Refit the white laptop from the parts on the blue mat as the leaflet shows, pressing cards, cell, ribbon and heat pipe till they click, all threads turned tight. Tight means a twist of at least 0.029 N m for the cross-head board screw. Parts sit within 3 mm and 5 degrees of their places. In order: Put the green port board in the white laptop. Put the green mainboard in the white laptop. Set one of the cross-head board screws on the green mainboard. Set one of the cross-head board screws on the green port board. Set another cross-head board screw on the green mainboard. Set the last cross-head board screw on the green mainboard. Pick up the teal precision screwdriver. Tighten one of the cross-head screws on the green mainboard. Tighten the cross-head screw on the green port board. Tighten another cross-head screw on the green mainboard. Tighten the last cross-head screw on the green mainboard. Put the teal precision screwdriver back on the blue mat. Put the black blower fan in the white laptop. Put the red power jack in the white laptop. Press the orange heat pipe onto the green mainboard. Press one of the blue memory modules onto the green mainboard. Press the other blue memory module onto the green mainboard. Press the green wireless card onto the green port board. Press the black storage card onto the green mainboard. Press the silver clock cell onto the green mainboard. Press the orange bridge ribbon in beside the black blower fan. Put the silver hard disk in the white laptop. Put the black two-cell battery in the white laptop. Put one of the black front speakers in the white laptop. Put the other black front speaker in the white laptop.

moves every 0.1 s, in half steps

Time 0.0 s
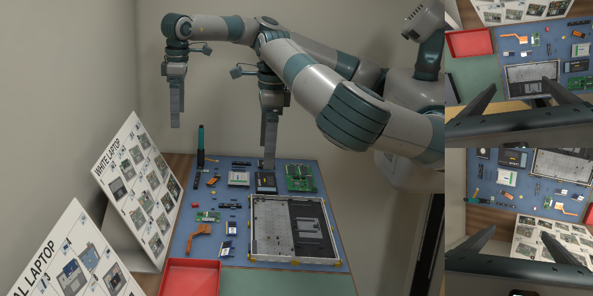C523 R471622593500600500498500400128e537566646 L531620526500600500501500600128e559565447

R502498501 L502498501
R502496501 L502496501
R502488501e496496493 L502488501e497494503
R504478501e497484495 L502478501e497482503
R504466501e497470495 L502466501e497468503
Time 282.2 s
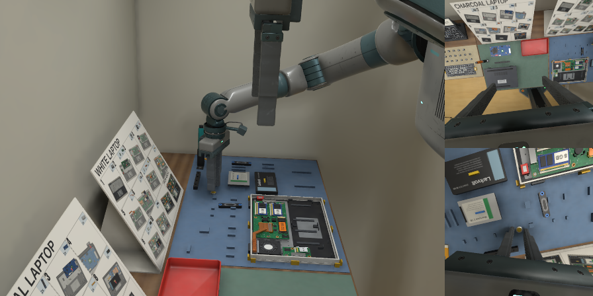C523 R499679594500600500459500409026e577589621 L517558429500600500500500600128e547503350

R503526497
R501518498502502501500
R501510498
hold
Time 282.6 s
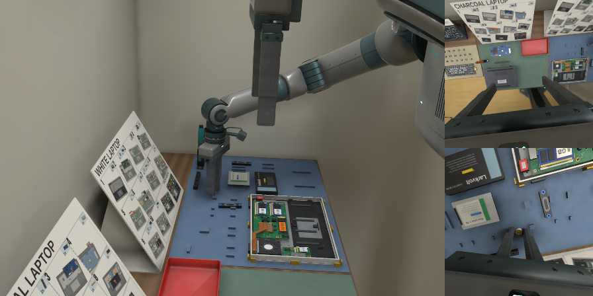C523 R499683594500600500458500409026e577591620 L517558429500600500500500600128e547503350

hold
hold
R503498500500500500490
hold
hold
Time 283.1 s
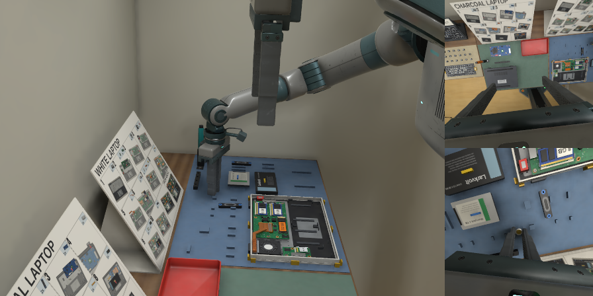C523 R499683594500600501458500409019e577592620 L517558429500600500500500600128e547503350

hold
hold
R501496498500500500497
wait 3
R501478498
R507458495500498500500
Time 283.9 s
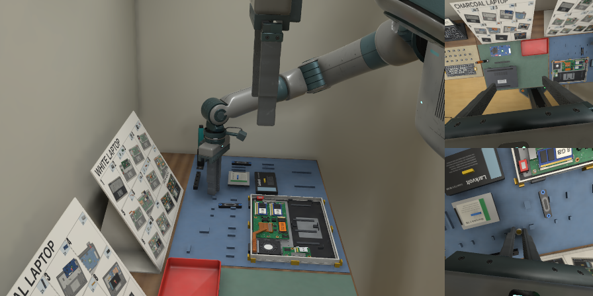C523 R499682594500600500458500409019e577591620 L517558429500600500500500600128e547503350

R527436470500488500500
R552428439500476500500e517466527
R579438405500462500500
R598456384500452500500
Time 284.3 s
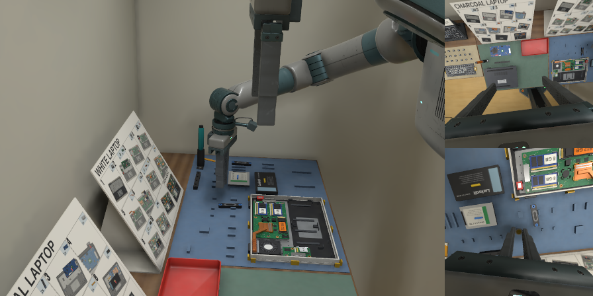C523 R505672587499600501467501405020e580587624 L517558429500600500500500600128e547503350

R611478368498446499500
R615496364498444499500
R612508367498444499500
R606518375500448497500
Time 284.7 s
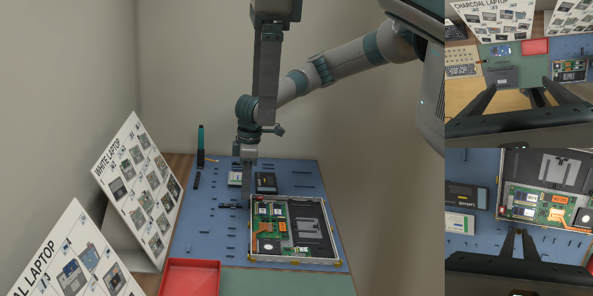C523 R524671564499600501501501400019e583588625 L517558429500600500500500600128e547503350

R591522391498456499500
R575524414498464499500
R549526442498476499500
R529528467
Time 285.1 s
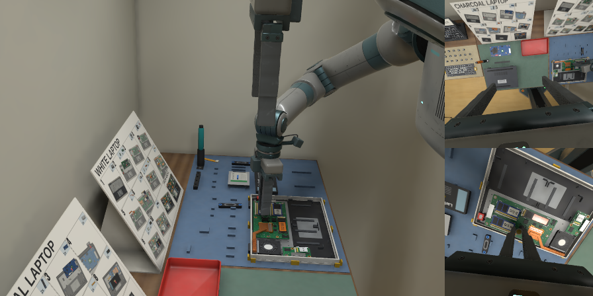C523 R536675551499600500520501402019e582594621 L517558428500600500500500600128e547503350

R514522486
hold
hold
hold
hold
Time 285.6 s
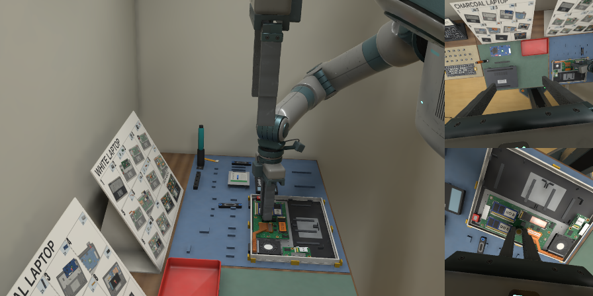C523 R537677550500600500521500402019e583596620 L517558429500600500500500600128e547503350

R502502501
R500504500
R500506500
R501506498500500500505
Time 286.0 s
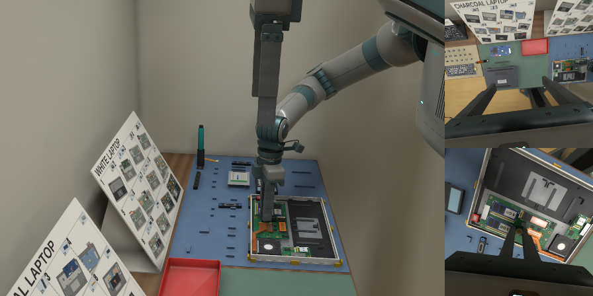C523 R536678550500600500521500402019e583596620 L517558429500600500500500600128e547503350

hold
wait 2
R503498500
R503492500
R503488500
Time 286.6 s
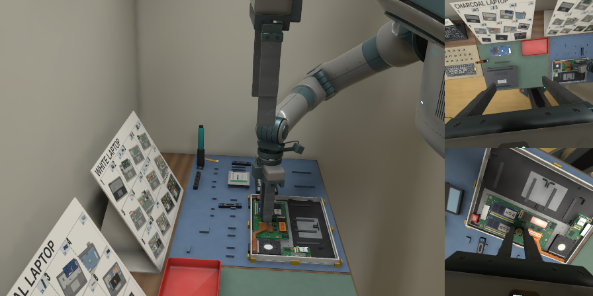C523 R536679550500600500521500402024e583597620 L517558428500600500500500600128e547503350

hold
R500492500
hold
R500496500500500500476
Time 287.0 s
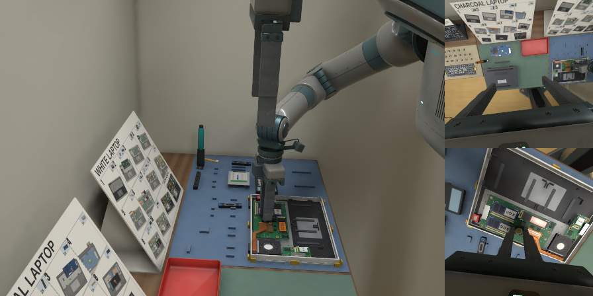C523 R536677550500600500521500402024e583596620 L517558428500600500500500600128e547503350

hold
hold
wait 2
R503502500
R503504500
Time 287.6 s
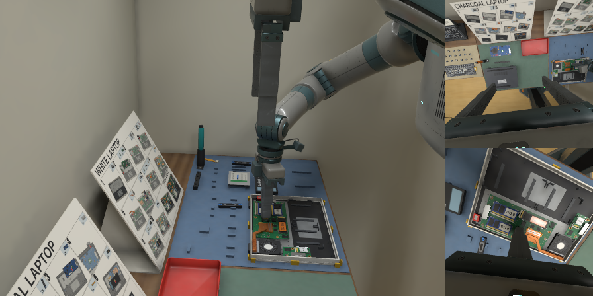C523 R536677550500600500521500402000e583596620 L517558429500600500500500600128e547503350

R503510500
R501512498
R503512500
R503514500
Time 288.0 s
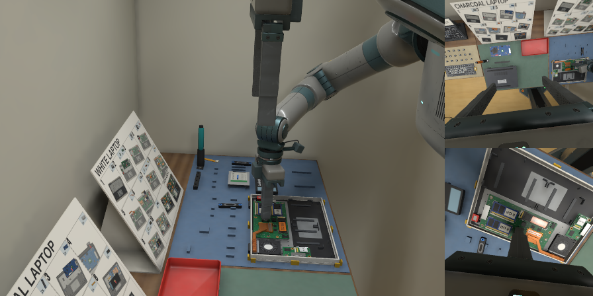C523 R536678550500600500521500402000e583597620 L518558428500600500500500600128e547503350

R503516500
R503518500
hold
hold
R503496500
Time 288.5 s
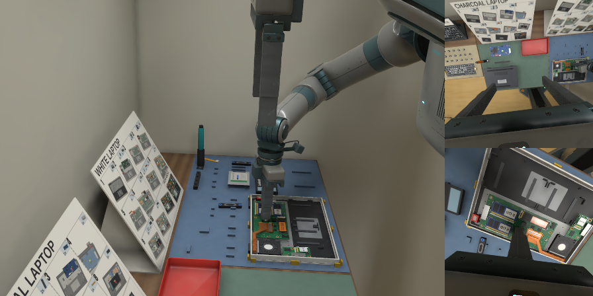C523 R536679550500600500521500402000e583597619 L518558428500600500500500600128e547503350

R502476504500504500500
R501462534500532500500
R499454568500564500500e531454541
R500464602500596500500e553444553
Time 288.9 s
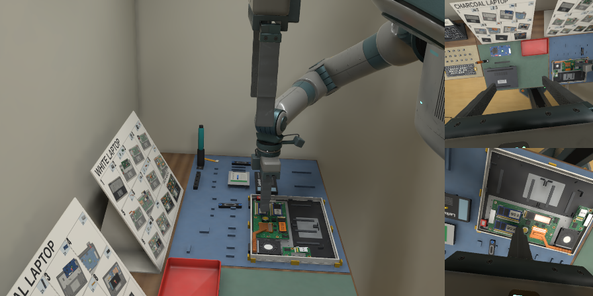C523 R536674556500600500501500400000e585594622 L517558428500600500500500600128e547503350

R500478621500614500540e561440555
R499488632500624500540e564440551
R496492636500626500540
R495494637502628501537
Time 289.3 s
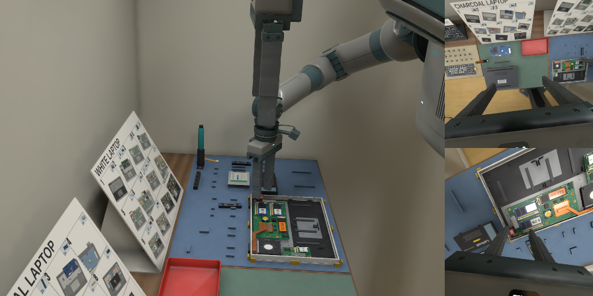C523 R535672577501600500438500422070e595584631 L518558429500600500500500600128e547503350

R496494636502628501500
R498494637502628501500
R495492637502628501500
R484494644502624501500
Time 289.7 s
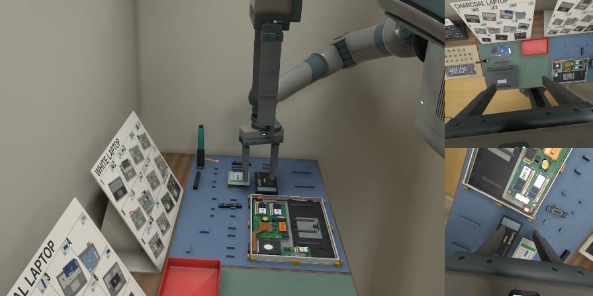C523 R534671599500600500402500482077e603575637 L518558429500600500500500600128e547503350

R468494651502618501500
R444498655502600501500
R422500655502580501500
R401502646500554503500
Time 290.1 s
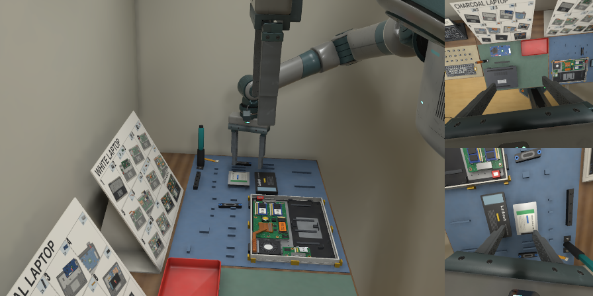C523 R524671624501600500407501536077e604573637 L518558429500600500500500600128e547503350

R387504637502532501500e412554460
R383504624
R383506611
R394506594
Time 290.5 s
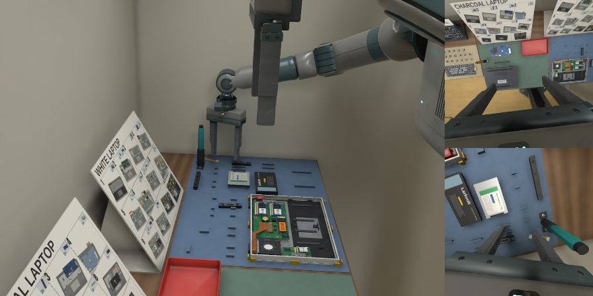C523 R508672642500600499411501546077e589581630 L517558429500600500500500600128e547503350

R406504581
R428506560
R453510539
R475512518
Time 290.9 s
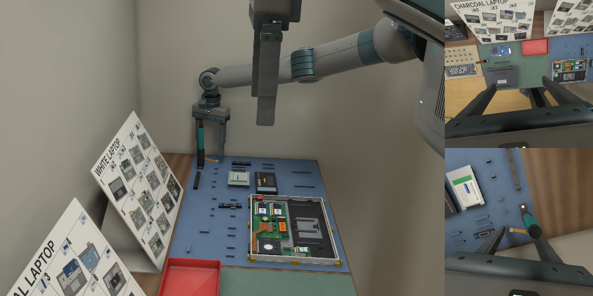C523 R494675654500600499411501546077e570584620 L517558429500600500500500600128e547503350

hold
hold
R501498498502500501500
hold
hold
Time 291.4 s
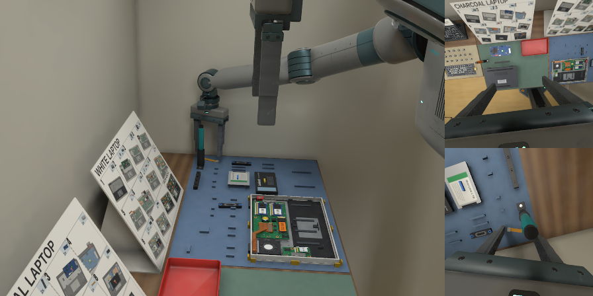C523 R493676655500600500411500545077e567584618 L517558429500600500500500600128e547503350

hold
hold
R503494497
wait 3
R504498495
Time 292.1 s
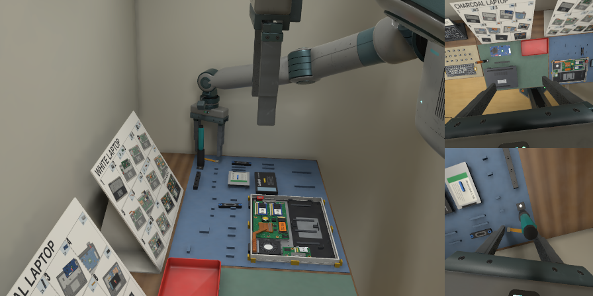C523 R493675655500600500411500545077e567584618 L517558429500600500500500600128e547503350

R504510495
R505522497
R505530497
R504530495
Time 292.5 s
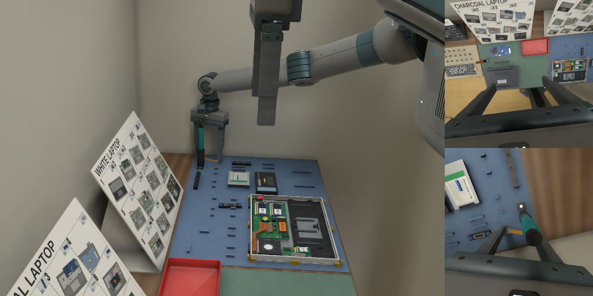C523 R494679655500600500411500545077e566586617 L517558429500600500500500600128e547503350

R504524498
R504516498
R503508497
hold
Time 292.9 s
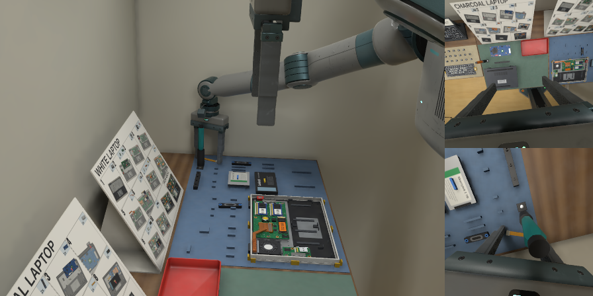C523 R494682655500600500411500545077e564587614 L517558429500600500500500600128e547503350

hold
hold
R503496497500500500486
hold
hold
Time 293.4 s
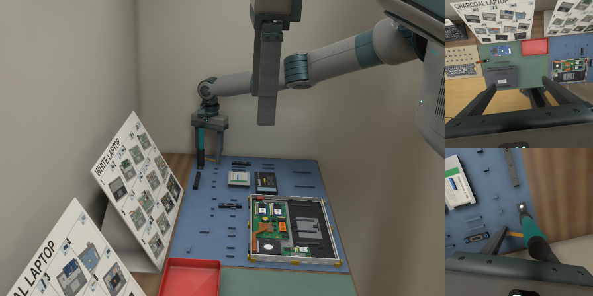C523 R494683655500600500411500545069e564587614 L517558429500600500500500600128e547503350

hold
R504496498500500500493
hold
R504496498500500500504
R503496497
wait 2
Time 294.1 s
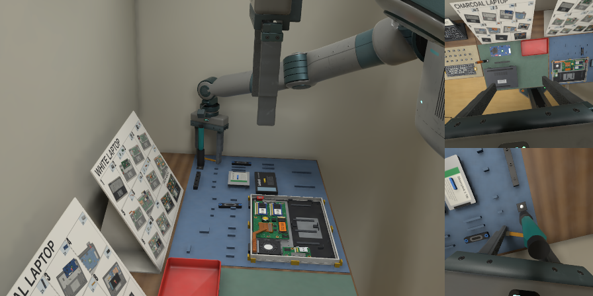C523 R494683655500600500411500545069e563587614 L517558429500600500500500600128e547503350

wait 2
R503476497
R505456494
R519446479
R537448460
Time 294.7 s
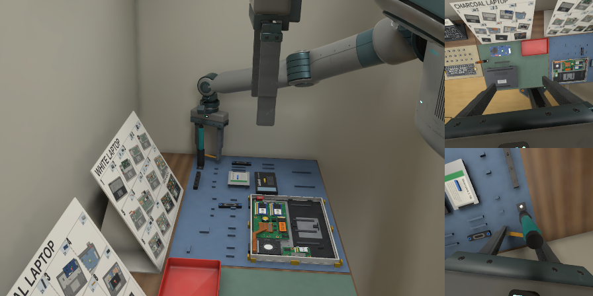C523 R494678654500600500411500545069e568586618 L517558429500600500500500600128e547503350

R552452445e594482562
R567462426e602476561
R585474404
R601486384
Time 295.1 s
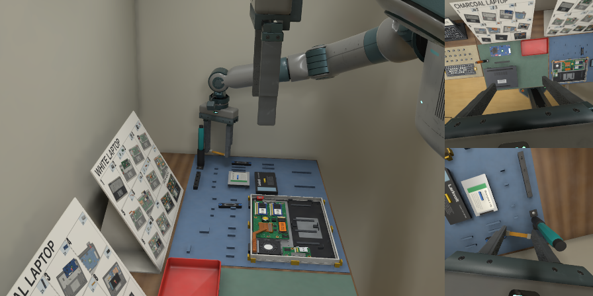C523 R501672646500600501411499545069e585582628 L518558429500600500500500600128e547503350

R612490370
R617492361496494499500
R619492355497484497500
R615494351497466497500
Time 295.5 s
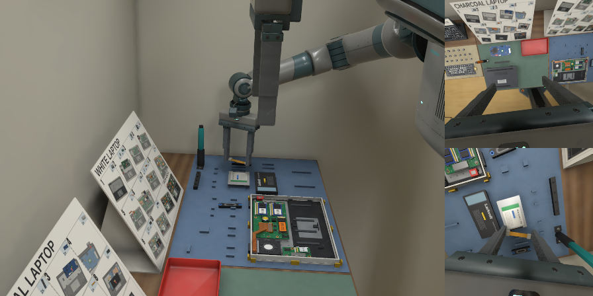C523 R521671624499600501410499543069e601575636 L518558429500600500500500600128e547503350

R607496348497442497500
R592498353497418497500
R572498366497398497500
R551498382498384499500
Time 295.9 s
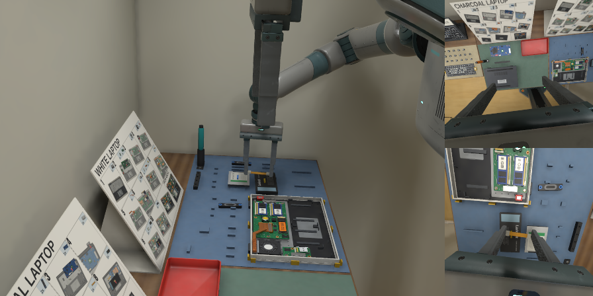C523 R536670601500600501400500505069e606572638 L518558429500600500500500600128e547503350

R532500400498378499500
R518500414498374499500e472524487
R511500422498374499500
R510500426500374500500
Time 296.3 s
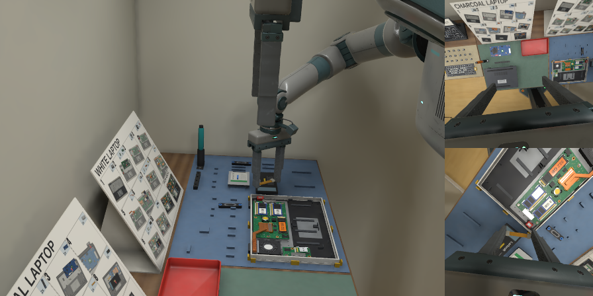C523 R540671586500600500420500441069e603576636 L517558429500600500500500600128e547503350

R509500428500374500500
R508500427500374500500
R506500428500376500500
R508502427500376500500
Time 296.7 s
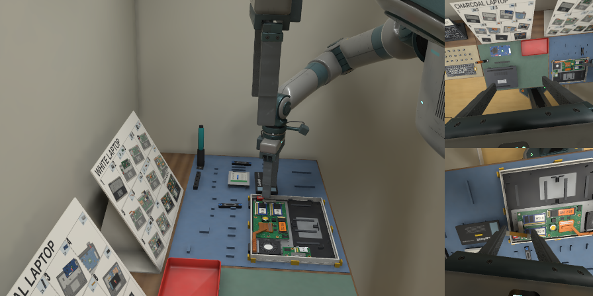C523 R541671575500600500477500403069e598580634 L517558429500600500500500600128e547503350

R508500427500374500500
R508500427500374500500
R508500427500374500500
R508500427500374500500
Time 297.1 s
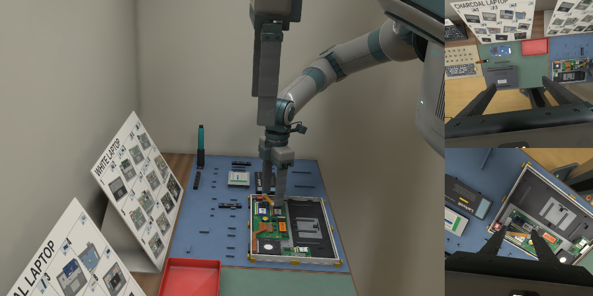C523 R542671564500600500545500411069e592585630 L517558429500600500500500600128e547503350

R509502428500374500500e447522470
R509500428500374500500
R508500429500374500500
R508500427500374500500
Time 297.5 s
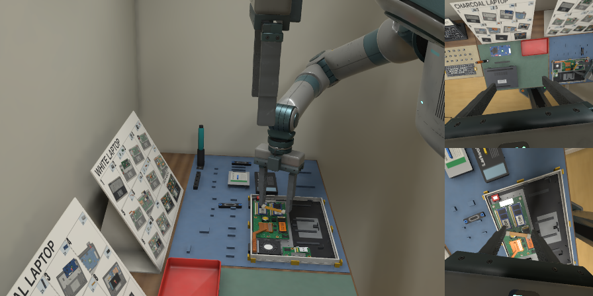C523 R543672552500600500592500461069e584589625 L517558429500600500500500600128e547503350

R508500427500374500500
R508500427500374500500
R508500429500374500500
R508500429500374500500
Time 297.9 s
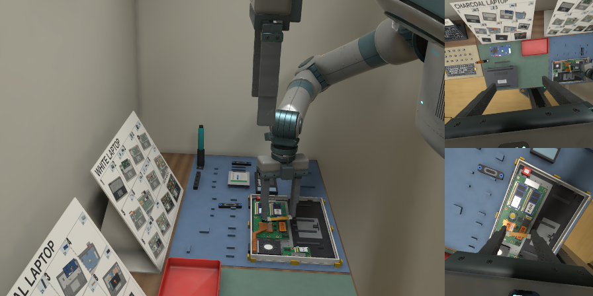C523 R544672541500600500596500530069e575592619 L517558428500600500500500600128e547503350

R508502429500374500500
R508502429500376500500
R508500429500378500500
R507502434500386500500e432494450
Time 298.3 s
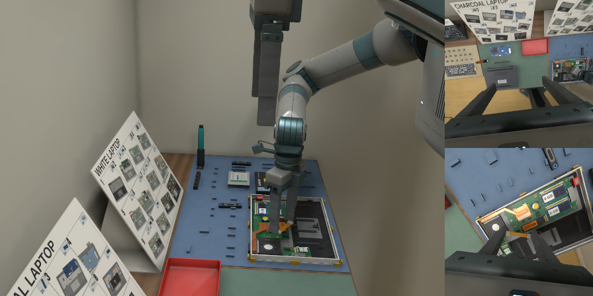C523 R545673529500600500554500584069e564593611 L517558428500600500500500600128e547503350

R507504444498400499500
R505510458498422499500
R504518473498452499500
R504520485500474500500
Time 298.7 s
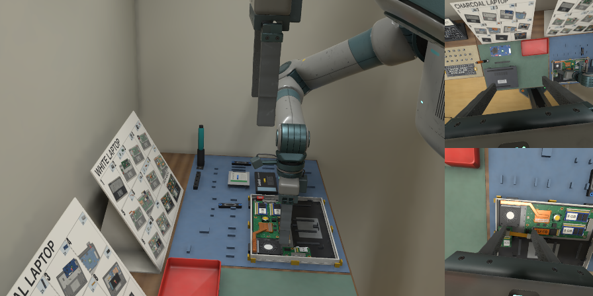C523 R546674521500600500510500600069e557592604 L517558428500600500500500600128e547503350

R504516495
hold
hold
hold
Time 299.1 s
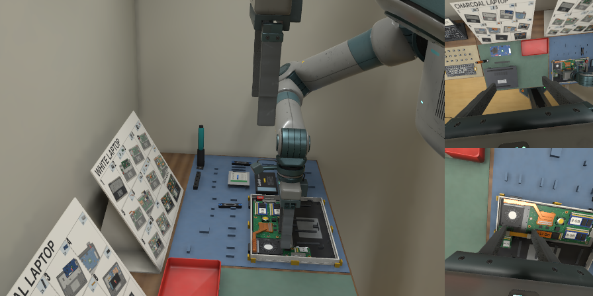C523 R546676521500600500505500600069e556593603 L517558428500600500500500600128e547503350

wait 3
R502500501
hold
hold
R500504503
R499510502499500502500
R499512502
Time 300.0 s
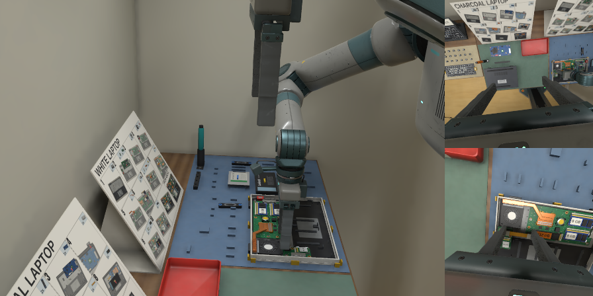C523 R546678521500600500505500600069e557593604 L517558428500600500500500600128e547503350

R500510500499500502510
R502506501500500500505
hold
R501496498
